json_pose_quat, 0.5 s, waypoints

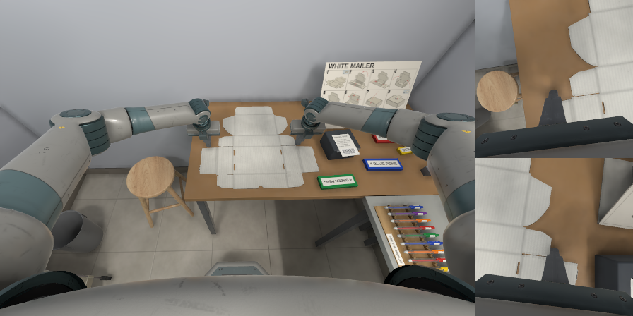R 712 -298 794, 22 -2 -97, -1 -100 2, 0. L 711 124 794, 21 -1 -98, 0 -100 1, 0. Base. Head -1 56. Camera 128 -6 1536, 56 -1 -83, -1 -100 0
{"right": {"position": [0.712, -0.298, 0.794], "rotation": [0.009, 0.994, -0.002, 0.112], "gripper": 0.000}, "left": {"position": [0.711, 0.124, 0.794], "rotation": [0.003, 0.994, -0.001, 0.108], "gripper": 0.000}, "base": [0.000, 0.000, 0.000], "head": [-0.014, 0.974]}

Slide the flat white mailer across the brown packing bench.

{"right": {"position": [0.663, -0.261, 0.788], "rotation": [-0.001, 0.995, -0.001, 0.103]}, "left": {"position": [0.663, 0.154, 0.788], "rotation": [-0.001, 0.995, 0.000, 0.104]}, "base": [0.000, 0.001, 0.003]}
